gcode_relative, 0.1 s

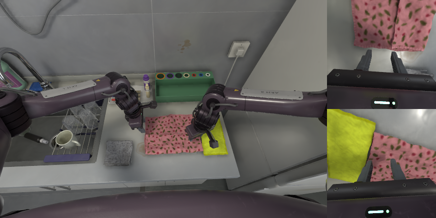R 417 -165 59, 7 1 -100, -38 92 -2, 42. L 484 78 59, 0 -17 -98, -100 -1 0, 45. Base. Camera 128 -4 721, 56 -3 -83, -5 -100 0

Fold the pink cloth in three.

T1 G91 G1 X3.4 Y-0.6 Z0.0 A-0.3 B0.1 C3.2 S41.8
